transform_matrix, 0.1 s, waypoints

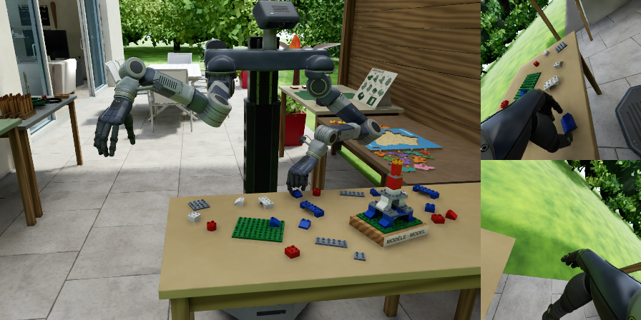R 562 -540 297, 0 0 -100, 91 -41 0, 96, tips 15 -12 123, 21 106 124, 4 106 125, -13 107 122, -28 104 102. L 338 65 30, 0 0 -100, -40 92 0, 26, tips 15 -18 125, 15 -75 125, 7 -43 74, -10 -40 66, -22 -39 60. Base. Camera 1658 -324 632, -94 12 -33, 12 99 0
right matrix: 0.407 0.913 0.002 0.562 0.913 -0.407 -0.004 -0.540 -0.003 0.003 -1.000 0.297; gripper: 0.096; thumb: 0.015 -0.012 0.123; index: 0.021 0.106 0.124; middle: 0.004 0.106 0.125; ring: -0.013 0.107 0.122; little: -0.028 0.104 0.102
left matrix: -0.915 -0.402 0.003 0.338 -0.402 0.915 0.003 0.065 -0.004 0.001 -1.000 0.030; gripper: 0.026; thumb: 0.015 -0.018 0.125; index: 0.015 -0.075 0.125; middle: 0.007 -0.043 0.074; ring: -0.010 -0.040 0.066; little: -0.022 -0.039 0.060
base: 0.000 0.000 0.000

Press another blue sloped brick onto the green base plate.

left matrix: -0.916 -0.402 0.004 0.338 -0.402 0.916 0.002 0.065 -0.005 0.000 -1.000 0.022; gripper: 0.018; thumb: 0.015 -0.023 0.125; index: 0.015 -0.069 0.126; ring: -0.010 -0.041 0.066; little: -0.021 -0.039 0.060
